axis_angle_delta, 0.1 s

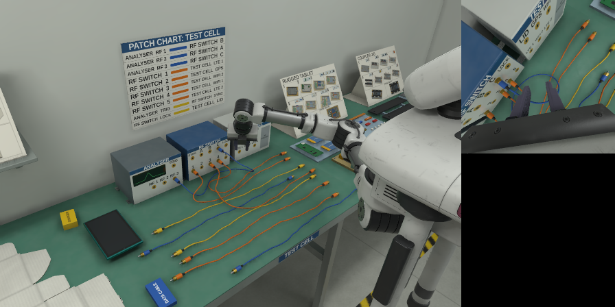R 861 -55 940, 33 -27 -91, -65 -76 -1, 31. Base. Camera -65 755 1666, 66 -54 -52, -62 -78 2

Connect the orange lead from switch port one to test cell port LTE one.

position: -0.7 -4.2 -0.2; rotation: -0.03 0.05 -1.00 9.8
base: 0.0 0.0 0.0
